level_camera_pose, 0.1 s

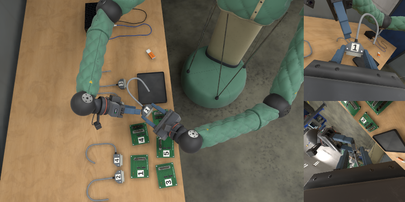R -74 899 318, 83 55 7, -50 69 53, 36. L -17 924 320, -73 24 64, 62 -14 77, 54. Camera 1099, -1 93 37, 100 1 0
R482725330583555507450569553036 L496731330427524564562486577054

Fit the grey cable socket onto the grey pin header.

R483725330583555507450569553037 L496731330427524564562486577040
